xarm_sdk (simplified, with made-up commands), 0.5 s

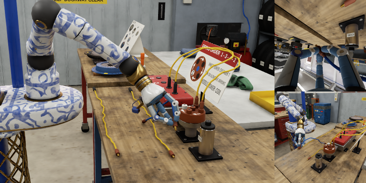R 507 -405 996, 51 -55 -66, 84 48 24, 10, tips 0 -12 143, 13 4 144, -13 4 144. Base. Camera 150 -1378 1437, 22 92 -31, 97 -22 2
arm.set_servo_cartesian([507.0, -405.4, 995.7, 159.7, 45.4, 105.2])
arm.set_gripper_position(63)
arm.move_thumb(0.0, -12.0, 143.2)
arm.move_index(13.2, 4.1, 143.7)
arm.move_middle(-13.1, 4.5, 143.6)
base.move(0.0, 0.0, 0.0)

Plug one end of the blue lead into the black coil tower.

arm.set_servo_cartesian([555.3, -391.0, 1032.0, 144.3, 27.7, 93.0])
arm.set_gripper_position(0)
arm.move_thumb(0.0, -10.8, 142.7)
arm.move_index(-2.8, 3.0, 135.7)
arm.move_middle(-0.1, 1.5, 136.6)
base.move(0.1, 0.0, 0.0)
